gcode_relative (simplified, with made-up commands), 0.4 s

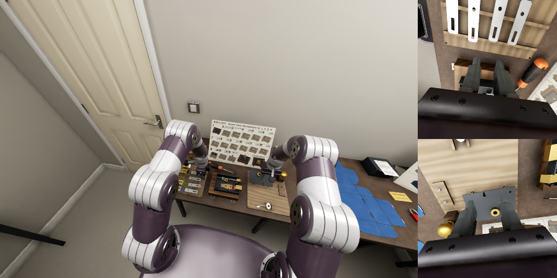R 496 -213 1021, 1 0 -100, -2 100 0, 42. L 451 145 992, 0 -6 -100, 100 2 0, 26. Base. Camera 23 17 1748, 69 16 -70, 22 -98 0

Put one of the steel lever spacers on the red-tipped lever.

T1 G91 G1 X-0.1 Y0.6 Z0.2
T2 G91 G1 X4.3 Y78.5 Z-31.7 A-1.3 B-0.1 C0.0 S25.9
